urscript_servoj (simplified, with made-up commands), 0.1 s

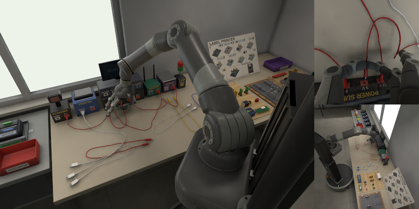R joints 51 63 34 78 -41 53 -79, 660 -279 35, 13 16 -98, 63 75 20, 0, tips 0 -12 158, 30 98 175, 0 8 160, -30 95 177. Torso joints 797. Base. Camera 54 460 816, 35 -69 -63, -90 -44 -2
servoj([0.8886, 1.0992, 0.6004, 1.3677, -0.7081, 0.9246, -1.3774])
rq_move(255)
set_thumb([0.000, -0.012, 0.158])
set_index([0.030, 0.098, 0.175])
set_middle([0.000, 0.008, 0.160])
set_ring([-0.030, 0.095, 0.177])
set_torso([0.797])
set_base([0.000, 0.000, 0.0000])

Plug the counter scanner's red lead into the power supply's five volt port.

servoj([0.8785, 1.1534, 0.6023, 1.2883, -0.7186, 0.9562, -1.4433])
rq_move(254)
set_thumb([0.000, -0.007, 0.155])
set_middle([0.000, 0.000, 0.156])
set_ring([-0.030, 0.094, 0.177])
set_base([0.000, 0.000, -0.0002])
